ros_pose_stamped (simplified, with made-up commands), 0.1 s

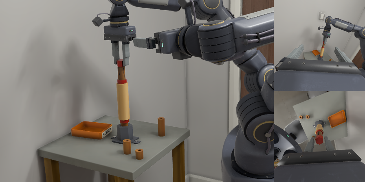R 525 -17 290, 0 0 -100, 89 -45 0, 35. L 310 284 415, 73 -68 -7, -68 -73 6, 110. Base. Camera 42 1269 563, 31 -91 -27, -95 -31 -5
right_pose: {position: {x: 0.5249, y: -0.0173, z: 0.2902}, orientation: {x: -0.851, y: -0.525, z: 0.001, w: 0.001}}
right_gripper: {position: 0.0353}
left_pose: {position: {x: 0.3100, y: 0.2844, z: 0.4152}, orientation: {x: 0.688, y: -0.247, z: 0.627, w: 0.269}}
left_gripper: {position: 0.1100}
base: {forward: 0.0000, left: 0.0000, turn_left: 0.000}

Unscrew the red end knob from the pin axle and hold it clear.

right_pose: {position: {x: 0.5249, y: -0.0167, z: 0.2893}, orientation: {x: -0.850, y: -0.526, z: 0.001, w: 0.001}}
right_gripper: {position: 0.0003}
base: {forward: 0.0001, left: 0.0000, turn_left: 0.000}
